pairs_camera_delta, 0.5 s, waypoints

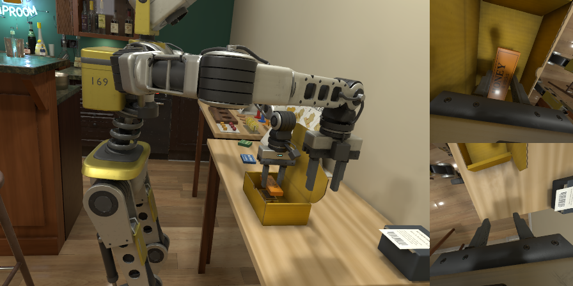R 245 95 694, -10 94 31, 98 5 17, 50. L 182 130 981, -11 94 32, -98 -6 -17, 39. Base. Camera 480, 11 -94 -32

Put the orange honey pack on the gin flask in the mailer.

R: position x=+0 y=+0 z=+0 rotation rx=+0.0 ry=+0.2 rz=+0.0 | L: position x=-3 y=+29 z=+10 rotation rx=+0.1 ry=+0.2 rz=-0.3 grip=+14 | base forward=+0 left=+0 turn_left=+0.0
